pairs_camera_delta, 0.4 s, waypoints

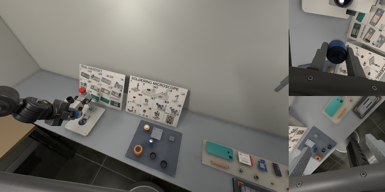R 447 12 331, 0 66 75, 55 63 -56, 110. L -375 97 633, 18 22 96, 32 -94 16, 35. Base. Head 7 48. Camera 1627, 0 -66 -75

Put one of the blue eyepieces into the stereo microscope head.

R: position x=+0 y=+0 z=+0 | L: position x=-151 y=-26 z=+16 rotation rx=+10.0 ry=+2.6 rz=-3.3 grip=-9 | base forward=+0 left=+0 turn_left=+0.0
